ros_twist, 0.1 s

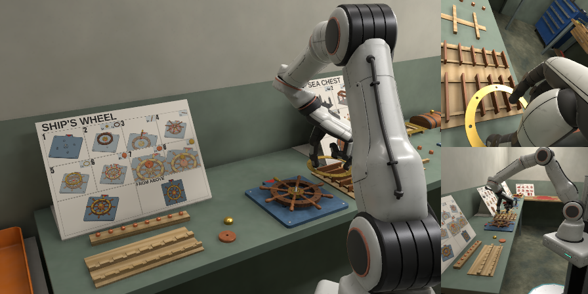R 242 -553 85, -2 -3 -100, -97 -25 2, 46, tips 36 15 177, 29 103 177, 9 62 105, -14 57 93, -31 56 84. Base. Camera 81 583 603, 39 -84 -38, -91 -42 -1

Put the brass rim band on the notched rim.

twist: {linear: {x: 0.160, y: 0.246, z: -0.031}, angular: {x: 0.04, y: -0.02, z: -0.88}}
gripper: {position: 0.073}
thumb: {thumb_x: 0.000, thumb_y: 0.000, thumb_z: 0.000}
index: {index_x: 0.000, index_y: 0.000, index_z: 0.000}
middle: {middle_x: 0.000, middle_y: 0.000, middle_z: 0.000}
ring: {ring_x: 0.000, ring_y: 0.000, ring_z: 0.000}
little: {little_x: 0.000, little_y: 0.000, little_z: 0.000}
cmd_vel: {linear: {x: 0.000, y: 0.000}, angular: {z: 0.00}}
